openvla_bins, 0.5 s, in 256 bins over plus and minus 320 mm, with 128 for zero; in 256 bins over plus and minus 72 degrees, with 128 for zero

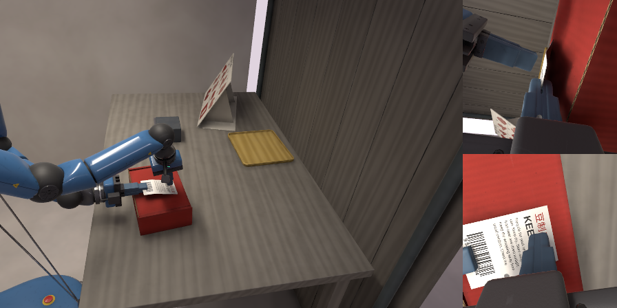R -211 89 1140, -4 63 77, 95 -22 24, 0. L -294 113 1124, 93 -9 36, -13 83 54, 0. Base. Camera 843, 8 -83 -56

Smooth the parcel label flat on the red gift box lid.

127 136 133 128 128 128 0 128 128 128 128 128 128 36 128 128 128
